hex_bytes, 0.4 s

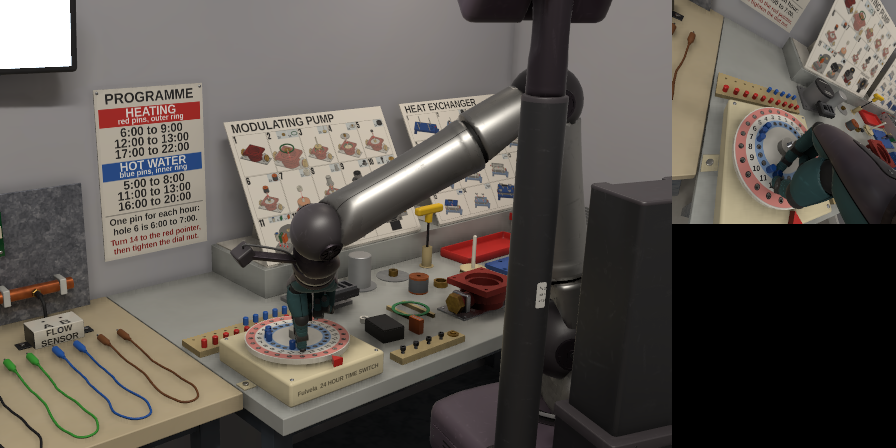R -46 517 1131, 0 100 0, -12 0 99, 1, tips 15 35 124, 16 56 126, 7 45 63, -10 43 56, -22 42 51. Base. Camera 585, 0 28 96, 100 -1 0

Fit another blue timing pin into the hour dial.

800800800800800800EBF7FD7B38087F086080780080080E800800800800800800800800800
